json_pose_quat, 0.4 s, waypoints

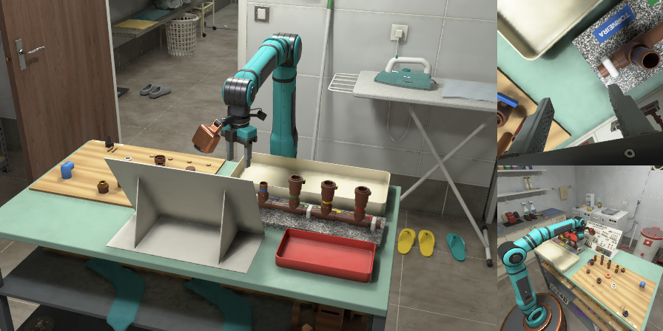R 600 305 1021, -1 0 -100, -7 100 0, 62. Base. Camera 1665 1472 1811, -61 -65 -46, -73 68 2
{"arm": {"position": [0.600, 0.305, 1.021], "rotation": [0.003, 0.036, -0.999, 0.000], "gripper": 0.062}, "base": [0.000, 0.000, 0.000]}

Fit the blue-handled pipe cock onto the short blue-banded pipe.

{"arm": {"position": [0.658, 0.144, 0.970], "rotation": [0.000, -0.111, -0.994, 0.001]}}
